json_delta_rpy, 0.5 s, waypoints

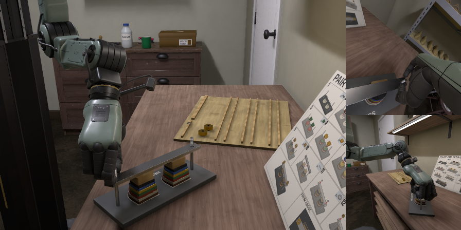R 440 -373 83, 0 0 -100, 25 -97 0, 14, tips 22 33 129, 23 79 131, 8 52 89, -13 48 79. Base. Camera 737 -925 452, -27 90 -35, 96 28 -2

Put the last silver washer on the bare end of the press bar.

{"arm": {"position": {"x": 0.8, "y": 6.4, "z": 21.1}, "rotation": {"roll": 0.0, "pitch": 0.0, "yaw": 2.5}, "grip": 0.13, "thumb": {"thumb_x": -0.6, "thumb_y": 0.7, "thumb_z": -0.6}, "index": {"index_x": -0.1, "index_y": 0.7, "index_z": 0.0}, "middle": {"middle_x": 0.0, "middle_y": 0.1, "middle_z": 0.4}}}
